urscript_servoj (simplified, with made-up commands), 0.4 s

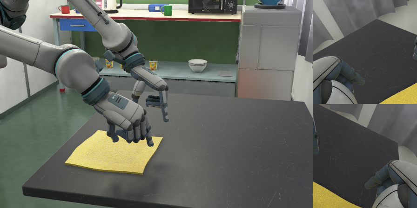R joints 110 25 47 72 -62 -32 47, 702 -87 74, -4 25 -97, 99 12 -1, 44, tips 15 4 122, 16 90 122, 7 36 87, -8 31 78, -19 32 71. L joints 129 -18 -1 79 46 -14 -6, 690 40 84, 3 -26 -97, -99 -11 0, 43, tips 15 -5 122, 15 -89 122, 6 -36 87, -8 -31 78, -18 -33 70. Torso joints 693. Camera 1048 -745 436, -37 86 -35, 92 40 0
right: servoj([1.9277, 0.4421, 0.8190, 1.2620, -1.0778, -0.5550, 0.8211])
right: rq_move(135)
right: set_thumb([0.015, 0.004, 0.122])
right: set_index([0.016, 0.090, 0.122])
right: set_middle([0.007, 0.036, 0.087])
right: set_ring([-0.008, 0.031, 0.078])
right: set_little([-0.019, 0.032, 0.071])
left: servoj([2.2592, -0.3203, -0.0138, 1.3704, 0.8110, -0.2527, -0.0977])
left: rq_move(136)
left: set_thumb([0.015, -0.005, 0.122])
left: set_index([0.015, -0.089, 0.122])
left: set_middle([0.006, -0.036, 0.087])
left: set_ring([-0.008, -0.031, 0.078])
left: set_little([-0.018, -0.033, 0.070])
set_torso([0.693])

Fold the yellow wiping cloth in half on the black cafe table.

right: servoj([1.7830, 0.3716, 0.8681, 1.0928, -1.0084, -0.5691, 0.7078])
right: rq_move(134)
right: set_thumb([0.015, 0.005, 0.122])
right: set_ring([-0.009, 0.031, 0.078])
right: set_little([-0.018, 0.032, 0.071])
left: servoj([2.1090, -0.3172, -0.0614, 1.2490, 0.8027, -0.2691, -0.0626])
left: set_thumb([0.014, -0.005, 0.122])
left: set_index([0.015, -0.090, 0.122])
left: set_middle([0.006, -0.037, 0.087])
left: set_little([-0.018, -0.033, 0.071])
